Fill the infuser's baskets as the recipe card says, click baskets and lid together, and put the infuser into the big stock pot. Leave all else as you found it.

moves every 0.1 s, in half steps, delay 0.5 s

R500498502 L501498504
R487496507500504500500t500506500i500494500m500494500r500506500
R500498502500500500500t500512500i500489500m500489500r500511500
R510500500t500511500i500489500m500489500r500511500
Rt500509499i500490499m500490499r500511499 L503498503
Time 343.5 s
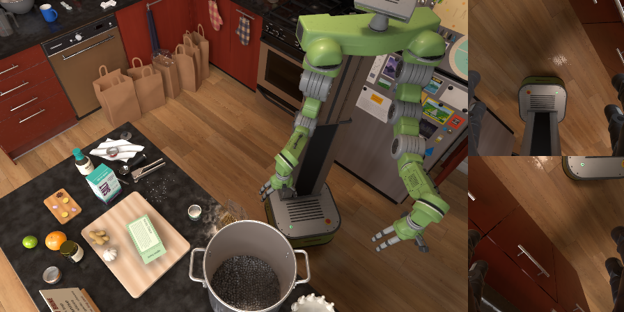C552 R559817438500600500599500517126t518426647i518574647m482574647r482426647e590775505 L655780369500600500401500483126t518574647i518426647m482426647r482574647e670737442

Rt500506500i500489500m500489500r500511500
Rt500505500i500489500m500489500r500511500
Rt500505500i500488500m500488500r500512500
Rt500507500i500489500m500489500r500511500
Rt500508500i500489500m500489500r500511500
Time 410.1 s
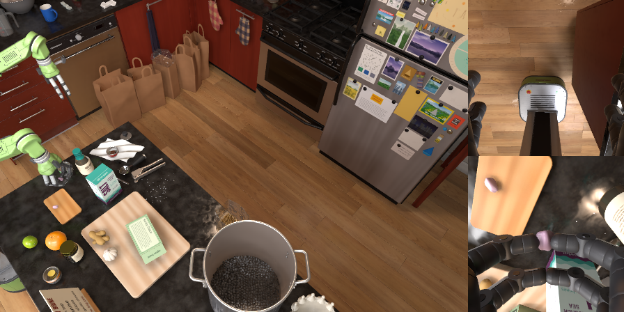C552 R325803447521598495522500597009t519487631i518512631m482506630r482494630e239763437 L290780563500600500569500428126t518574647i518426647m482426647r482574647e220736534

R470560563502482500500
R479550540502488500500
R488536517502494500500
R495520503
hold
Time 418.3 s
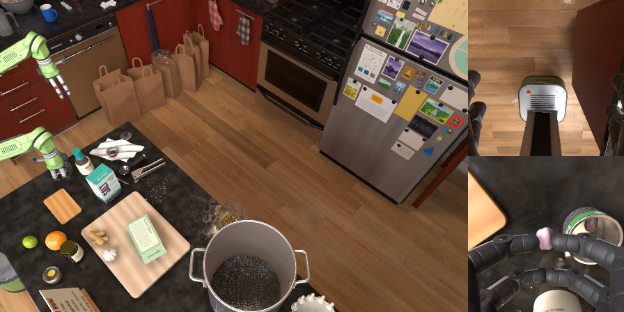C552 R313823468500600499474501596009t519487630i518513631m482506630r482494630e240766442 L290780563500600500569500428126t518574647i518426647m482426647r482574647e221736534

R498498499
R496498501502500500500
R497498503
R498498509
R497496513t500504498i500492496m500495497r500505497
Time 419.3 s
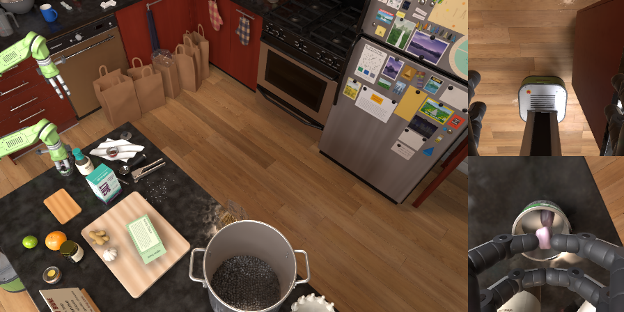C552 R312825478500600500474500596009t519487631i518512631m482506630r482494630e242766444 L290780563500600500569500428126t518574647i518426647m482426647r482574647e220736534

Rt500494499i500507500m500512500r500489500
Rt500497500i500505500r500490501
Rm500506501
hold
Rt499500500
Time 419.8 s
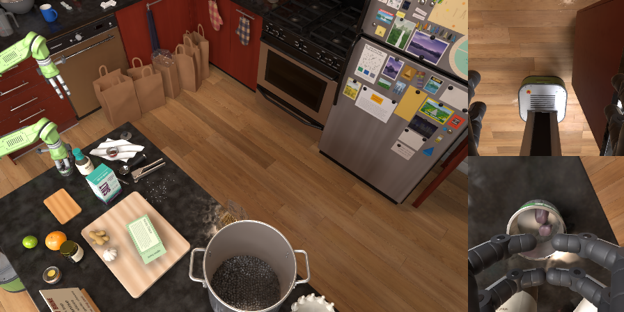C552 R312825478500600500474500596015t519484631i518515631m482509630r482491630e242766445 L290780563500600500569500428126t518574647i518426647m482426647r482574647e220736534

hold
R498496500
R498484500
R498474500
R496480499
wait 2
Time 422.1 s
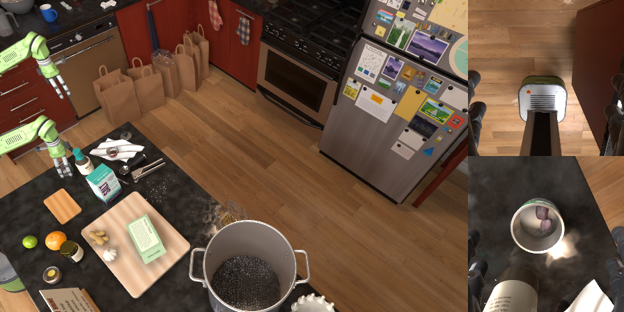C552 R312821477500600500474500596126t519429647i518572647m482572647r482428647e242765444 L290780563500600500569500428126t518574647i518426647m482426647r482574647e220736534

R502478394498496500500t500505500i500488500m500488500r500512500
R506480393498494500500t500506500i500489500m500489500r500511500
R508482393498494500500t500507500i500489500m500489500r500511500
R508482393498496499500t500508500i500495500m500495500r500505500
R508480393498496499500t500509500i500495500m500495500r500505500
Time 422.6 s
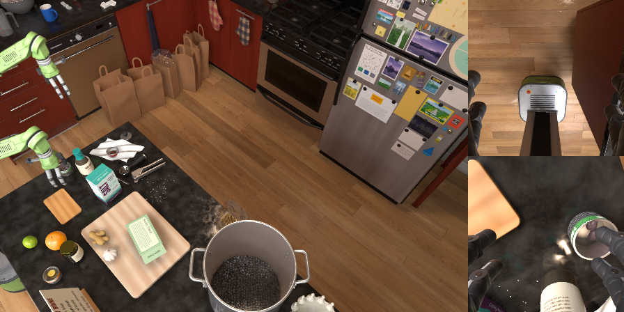C552 R312816454500600501470499595094t519444647i518554647m482554647r482446647e237764438 L290780563500600500569500428126t518574647i518426647m482426647r482574647e220736534

R508480393498494500500t500509500
R508482393498494500500t500499500i500494499m500494499r500506499
R511482394498496499500t500501500i500499500m500499500r500501500
R513484394498496499500t500502500i500498500m500498500r500502500e540500463 Le502496501
R517486393498494500500t500508499i500494499m500494499r500506499
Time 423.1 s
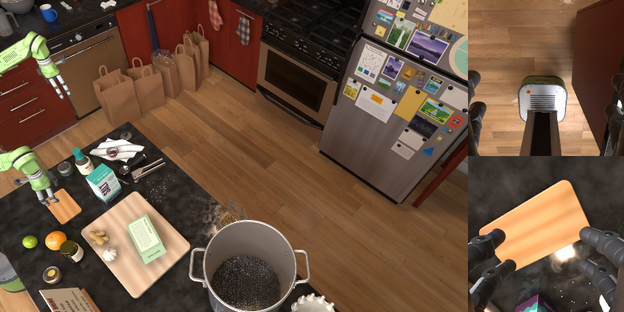C552 R315811425500600501466499594071t519455646i518541647m482542647r482459647e239763432 L290780563500600500569500428126t518574647i518426647m482426647r482574647e220736534

R521488394498494500500t500503500i500501500m500501500r500499500
R525490395498496499500
R527494394498496499500
R530496396498496499500
R532496397498494499500
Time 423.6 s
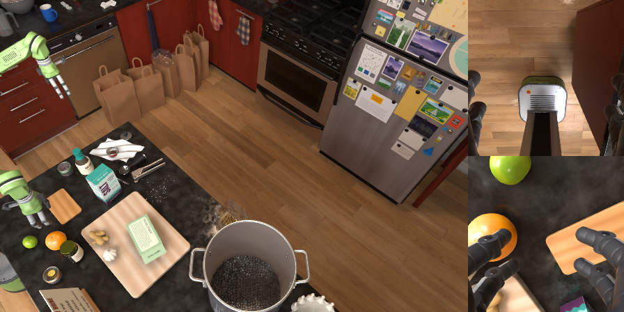C552 R319808396500600501461499592060t519461646i518536646m482537646r482464646e249762423 L290780563500600500569500428126t518574647i518426647m482426647r482574647e220736534

R534496399
R532502403497496497500
R528514415497496497500
R520526439
R509536471495498497500
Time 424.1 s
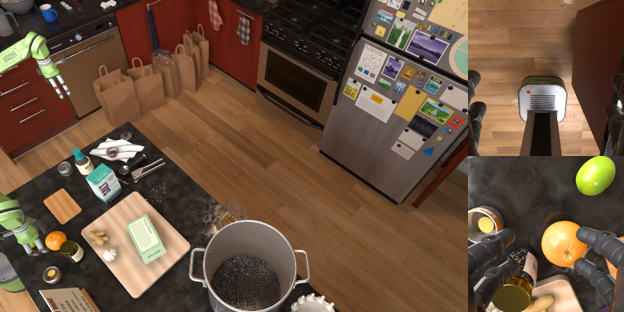C552 R327807368499600501456498590061t519461647i518539647m482539647r482462647e263757408 L290780563500600500569500428126t518574647i518426647m482426647r482574647e220736534

R500532492
R498514500498500499500
hold
hold
hold
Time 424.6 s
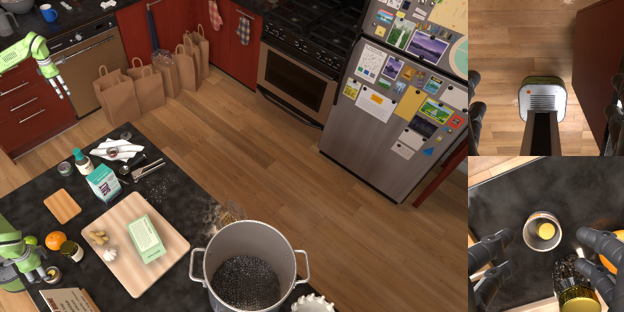C552 R334813349499600501454499589061t519461647i518539647m482539647r482461647e272751395 L290780563500600500569500428126t518574647i518426647m482426647r482574647e220736534

R503514503
R506530507
R505538505
R501540504500500498500
R499536502
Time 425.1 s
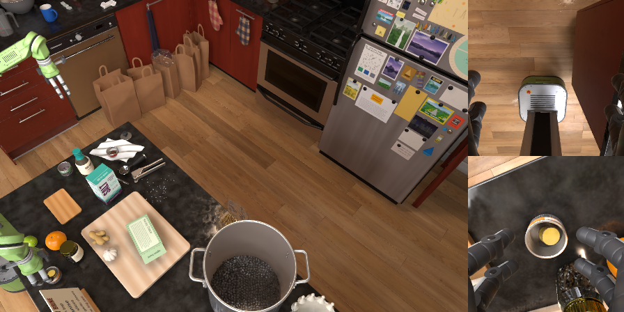C552 R334815349500600500454500589061t519461647i518539647m482539647r482461647e272752395 L290780563500600500569500428126t518574647i518426647m482426647r482574647e220736534

R496530501
R496514501
R496504501
hold
Rt500503500i500497500m500497500r500503500
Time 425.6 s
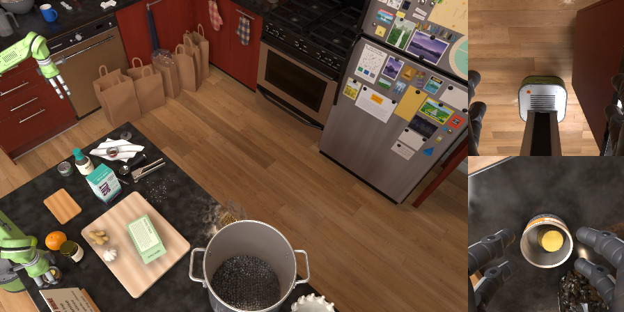C552 R336825350500600500454500589061t519461647i518539647m482539647r482461647e273754395 L290780563500600500569500428126t518574647i518426647m482426647r482574647e220736534

Rt500508500i500492500m500492500r500508500
Rt500512500i500488500m500488500r500512500
Rt500508500i500492500m500492500r500508500
Rt500507499i500489498m500489498r500510498
Rt500517495i500474492m500477493r500523493
Rt500527489i500461483m500464484r500535484
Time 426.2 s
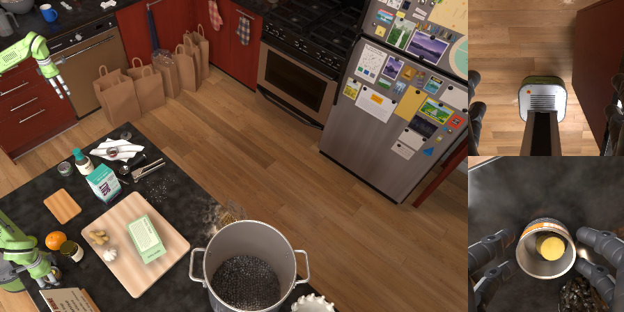C552 R336827350500600500454500589059t519463647i518537647m482538647r482463647e273755395 L290780563500600500569500428126t518574647i518426647m482426647r482574647e220736534

Rt500528488i500460482m500464484r500536484
Rm500466485r500534485
Rt499527490
hold
hold
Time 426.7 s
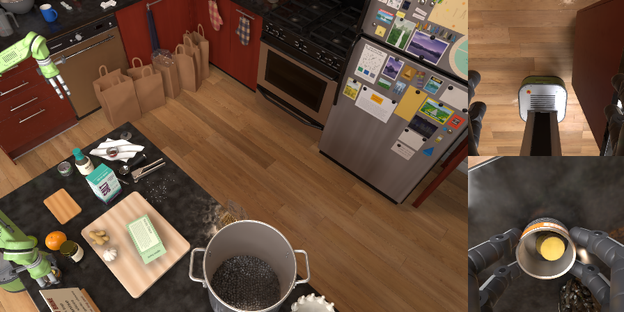C552 R336827350500600500454500589044t519470647i518530646m482527646r482473646e273755395 L290780563500600500569500428126t518574647i518426647m482426647r482574647e220736534

R496470501
R496442501
R496414501
R494400508
R485406531500502500500
R474428560500506502500
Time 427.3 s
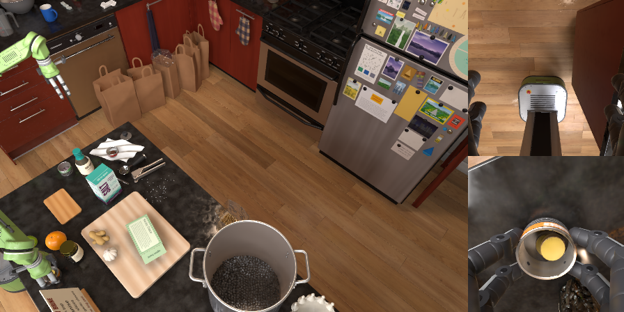C552 R336827350500600500454500589043t519471646i518530646m482526645r482475645e273754396 L290780563500600500569500428126t518574647i518426647m482426647r482574647e220736534

R464460585502508501500
R459486599502508501500e455528559
R458498603502510501500e457532560
R458502603502510501500e453522559
R462504604503510503500 Le506508499
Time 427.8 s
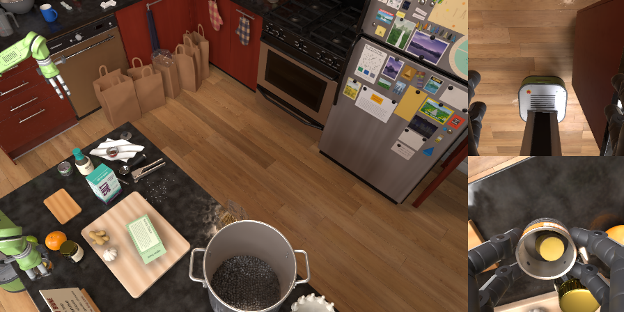C552 R334805354501600499455502589043t519471646i518530646m482526645r482475645e269751401 L290780563500600500569500428126t518574647i518426647m482426647r482574647e220736534

R465504606503510503500
R469506607502510501500
R474508610502510501500
R478510611502510501500
R482510610502508501500
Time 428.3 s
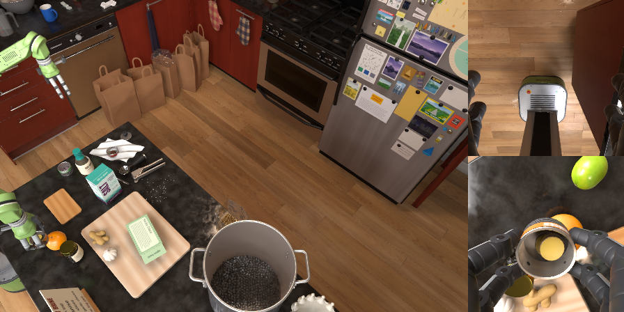C552 R324801380501600498463502593043t519471646i518530646m482526645r482475645e255758417 L290780563500600500569500428126t518574647i518426647m482426647r482574647e220736534

R484510609504508501500
R486512611504510501500
R488512610502510501500i501460482m501466485r501532486
R488512610502510501500
R487512613502510500500
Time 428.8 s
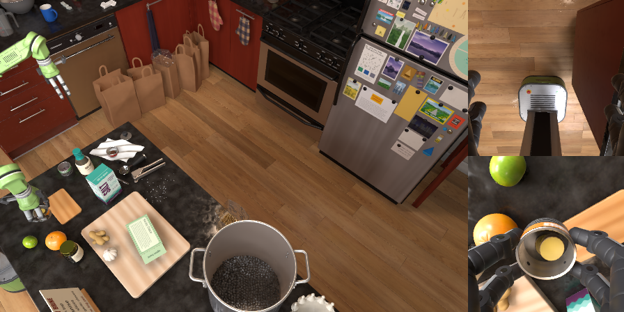C552 R317804409501600498472502596043t519471646i518530646m482526645r482475645e243760429 L290780563500600500569500428126t518574647i518426647m482426647r482574647e221737534

R484512609502510500500
R484510603502508500500
R485512597502508501500
R484512593502508501500
R483512587502508500500e507504519
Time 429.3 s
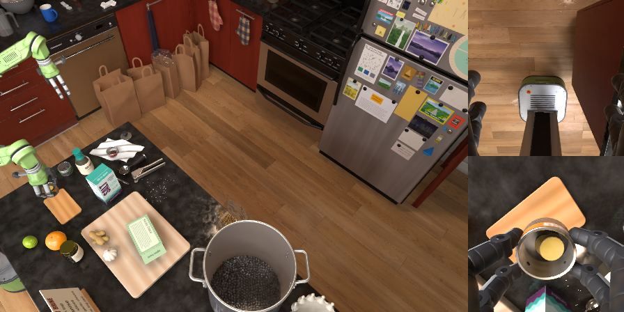C552 R314807438500600499481501598043t519471646i518530646m482526645r482475645e237760436 L290780563500600500569500428126t518574647i518426647m482426647r482574647e221737534

R483510574502506500500e506506517
R486508559502506500500i501460482m501467486r501532487e508504515
R492502533
hold
hold
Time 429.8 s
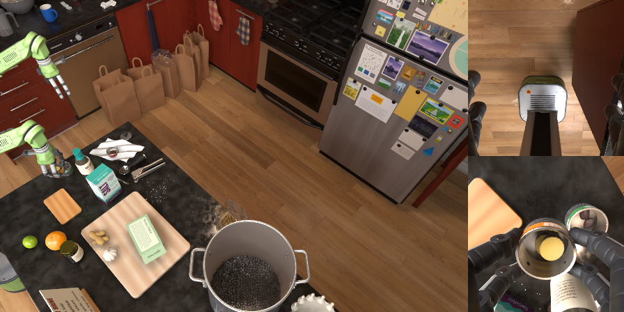C552 R310810465500600499489501599043t519471646i518530646m482526645r482475645e238759441 L290780563500600500569500428126t518574647i518426647m482426647r482574647e221737534

R496498499
R496500499i501460482m501467486r501532487
R498512499i501460482m501467486r501532487
R500524498i501460482m501467486r501532487
R500524500i501460482m501467486r501532487
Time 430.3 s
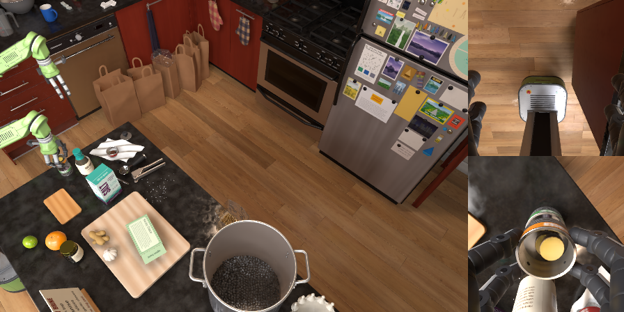C552 R308812475500600499492501600043t519471646i518530646m482526645r482475645e238760443 L290780563500600500569500428126t518574647i518426647m482426647r482574647e221737534

R498518500i501460482m501467486r501532487
R496512499i501460482m501467486r501532487
R496510499i501460482m501467486r501532487
R496506499i501460482m501467486r501532487
Ri501461482m501467486r501532487
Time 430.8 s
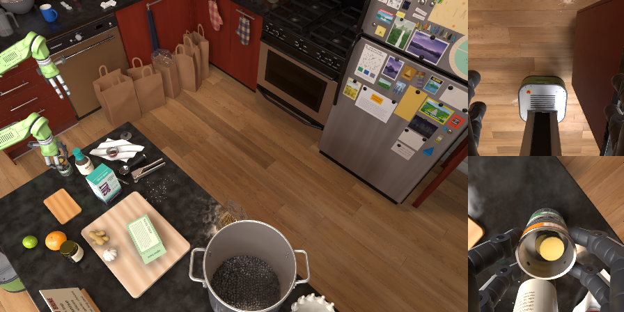C552 R308816475500600499492501600043t519471646i518530646m482526645r482475645e238762443 L290780563500600500569500428126t518574647i518426647m482426647r482574647e221737534

Rt499527490i501461482m501467486r501532487
R498502500i501461482m502467486r502532487
Ri501461482m502467486r502532487
Ri502461482m502467486r502532487
R496508499i502461482m502467486r502532487
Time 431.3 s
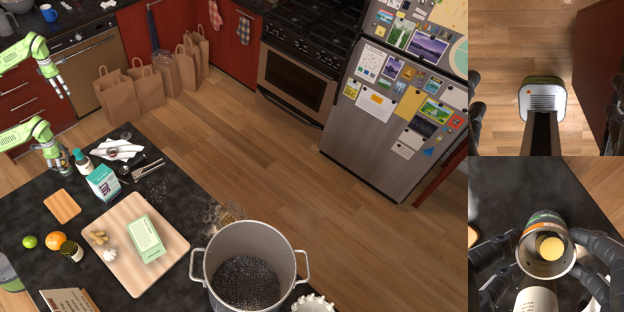C552 R308819475500600500492500600042t519471646i518530646m482526645r482475645e238763442 L290780563500600500569500428126t518574647i518426647m482426647r482574647e221737534

R496514499i502461482m502467486r502532487
R493520498i502461483m502467486r502532487
R493524498i502461483m502467486r502532487
R493526498i500461484m500466485r500534485
hold
hold
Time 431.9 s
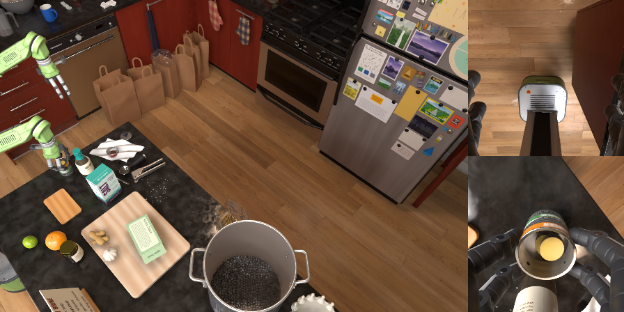C552 R308819475500600500492500600042t519471646i518530646m482526645r482475645e238763443 L290780563500600500569500428126t518574647i518426647m482426647r482574647e221737534

R493510498
R493498498t499520493i500470490m500473490r500526490
R495498497t500507499i500489498m500490498r500510498
Rt500499500i500500501m500500501r500500501
R493498498t500499500i500501500m500501500r500499500
Rt500499500i500501500m500501500r500499500
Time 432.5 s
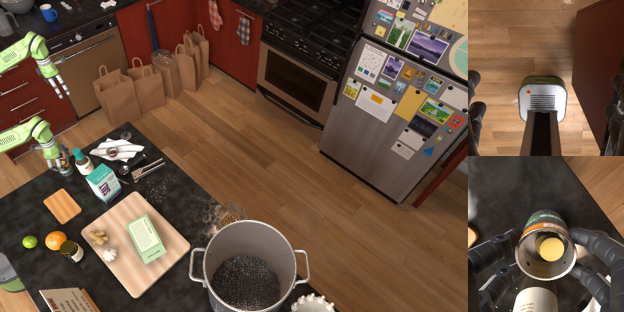C552 R308819475501600500492500600042t519471646i518530646m482526645r482475645e238763443 L289780563500600500569500428126t518574647i518426647m482426647r482574647e221737534

Rt500498499i500501499m500501499r500499499
Rt500495500i500505500m500506500r500493500
Rt499493500i500506500m500508500r500490500
Rt499496501m500508501
Ri500501501m500504501r500496501
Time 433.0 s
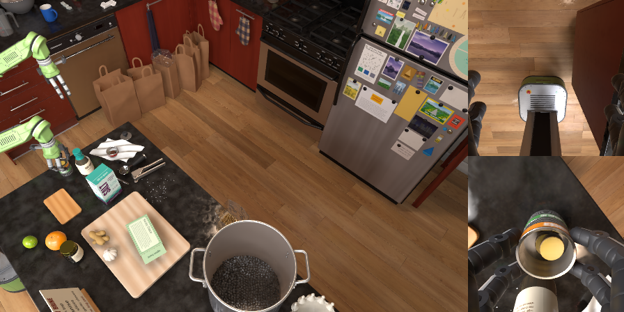C552 R308819475500600500492500600047t519469646i518532646m482528646r482472646e238763442 L290780563500600500569500428126t518574647i518426647m482426647r482574647e221737534

R496494501i500499500
R496478501i500499500
R498460500
R498452499
R496456499
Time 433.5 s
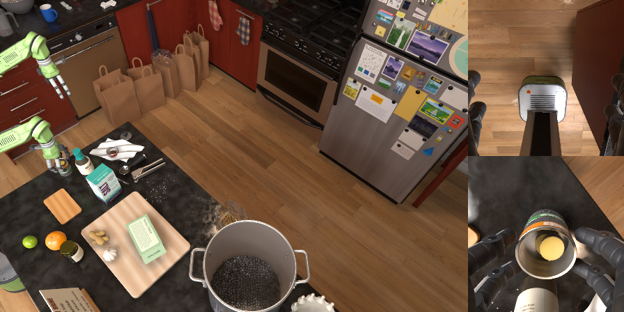C552 R308819475500600500492500600059t519463646i518538646m482537646r482463646e238763442 L290780563500600500569500428126t518574647i518426647m482426647r482574647e221737534

R498472500
R498490500
hold
hold
hold
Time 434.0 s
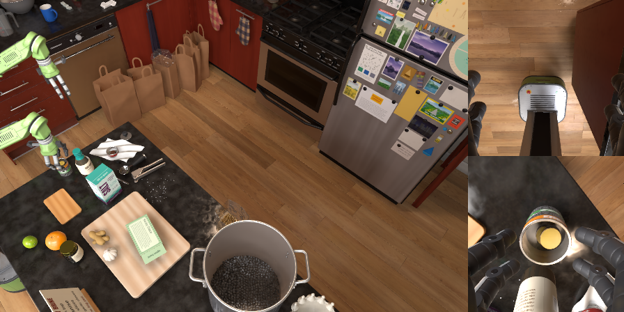C552 R308811474500600500492500600058t518463647i518537646m482537647r482463647e238759442 L290780563500600500569500428126t518574647i518426647m482426647r482574647e221737534

hold
B501501499
B504504496
B508508492
B512512488
B517517484
R497498505 B521521480
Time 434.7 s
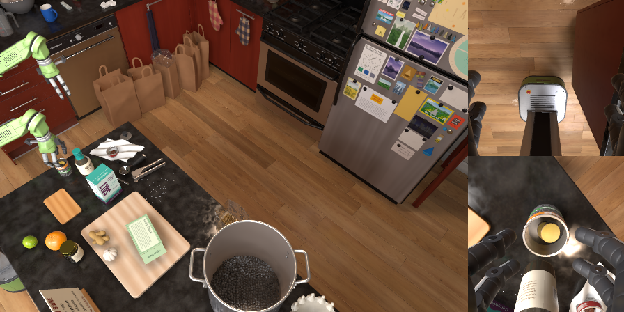C552 R308809475500600500492500600058t518463647i518537646m482537647r482463647e238758443 L290780563500600500569500428126t518574647i518426647m482426647r482574647e221737534

B525524476
B529528472
B533532469
B536534465
B539537462
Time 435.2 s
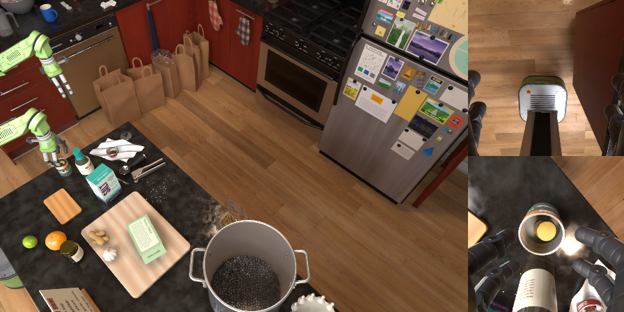C552 R309809477500600500496500600058t518463647i518537646m482537647r482463647e238758450 L295780566500600500566500425126t518574647i518426647m482426647r482574647e225737542

B542540460
B545543457
B548544455
B550546453
B551547452
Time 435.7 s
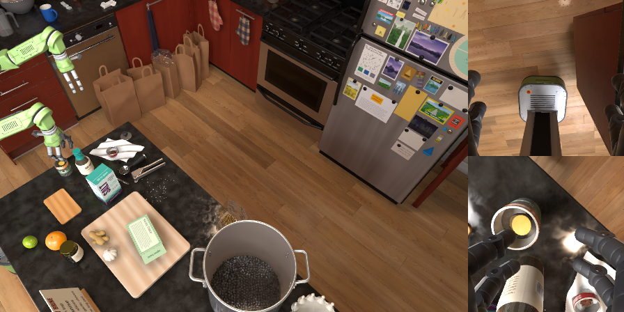C552 R312809485500600500508500600058t518463647i518537646m482537647r482463647e239758467 L308780575500600500557500418126t518574647i518426647m482426647r482574647e237737560

B552549450
B554550449
B555550449
B554550450
B553550449
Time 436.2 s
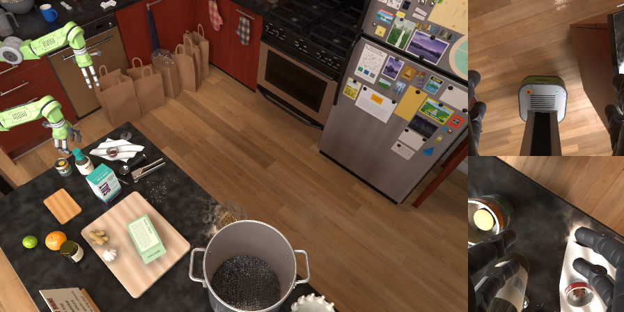C552 R319809496500600500524500597058t518463647i518537646m482537647r482463647e243758491 L330780586500600500542500409126t518574647i518426647m482426647r482574647e258737583

B554549449
B553548450
B551548452
B549547453
B548545455
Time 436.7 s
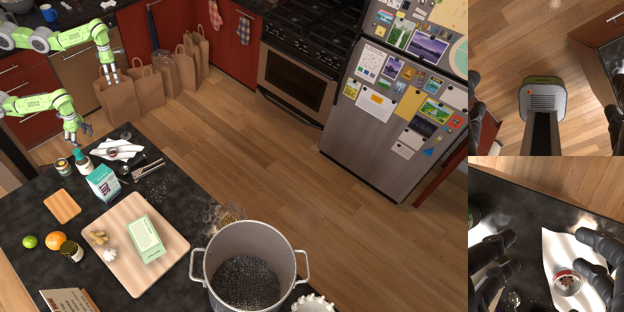C552 R328809507500600500542500591058t518463647i518537646m482537647r482463647e253758516 L356780593500600500524500403126t518574647i518426647m482426647r482574647e285737604

B545542457
B542540459
B540537462
B537534466
B533531469
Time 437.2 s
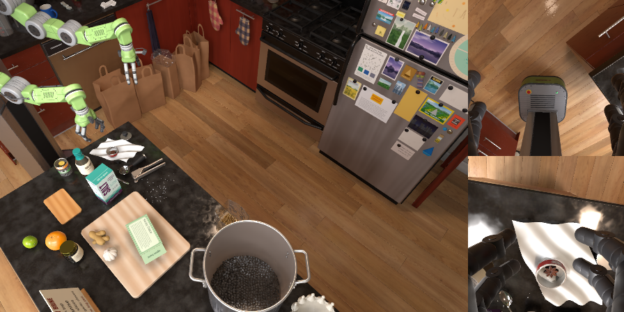C552 R339809516500600500558500581058t518463647i518537646m482537647r482463647e266758538 L382780595500600500506500400126t518574647i518426647m482426647r482574647e314737618

B528528472
B525524476
B521521480
B517517483
B512512487
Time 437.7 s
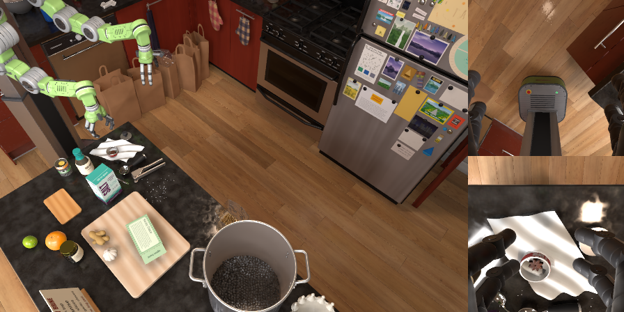C552 R348809521500600500569500572058t518463647i518537646m482537647r482463647e279758553 L403780593500600500492500400126t518574647i518426647m482426647r482574647e337737626

B508508492
B504504496
hold
hold
hold
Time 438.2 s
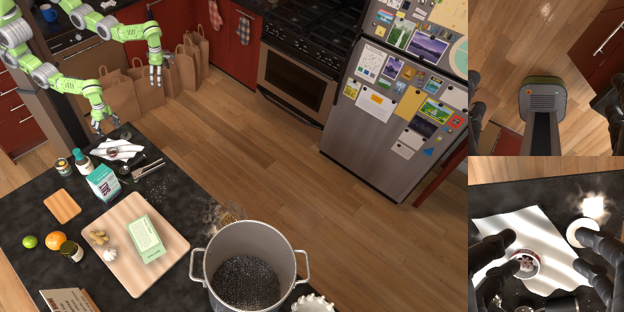C552 R354809523500600500575501566058t518463647i518537646m482537647r482463647e286758560 L414780590500600500483500401126t518574647i518426647m482426647r482574647e349737628

hold
hold
hold
hold
hold
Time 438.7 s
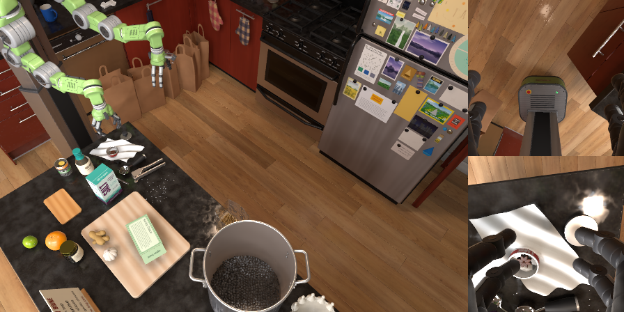C552 R354809523500600500576500565058t518463647i518537646m482537647r482463647e287758560 L415780589500600500482500402126t518574647i518426647m482426647r482574647e351737628

hold
R500512482t500498500i500502500m500502500r500498500
R506526457
R510540434
R511550419
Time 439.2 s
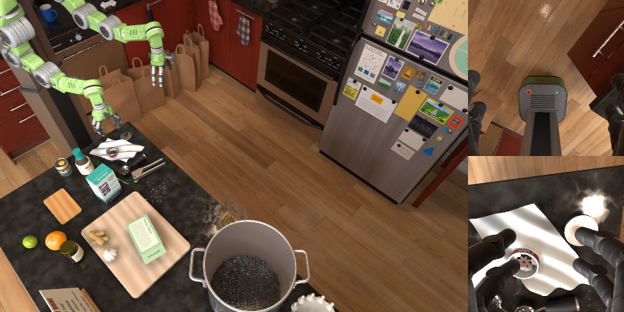C552 R354809523500600500576500565058t518463647i518537646m482537647r482463647e287758560 L415780590500600500482500402126t518574647i518426647m482426647r482574647e351737628

R509552428
R505550447
R501546473
R499540494
R497522503
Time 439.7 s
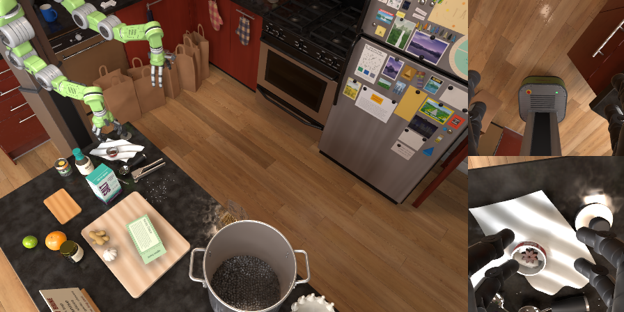C552 R356816512499600500576500565062t518461647i518539646m482539647r482462647e293761553 L415780590500600500482500402126t518574647i518426647m482426647r482574647e351737628

R497506505
R499500502500500498500
Rt500503500i500497500m500497500r500503500
Rt500508500i500492500m500492500r500508500
R499498502t500512500i500488500m500488500r500512500
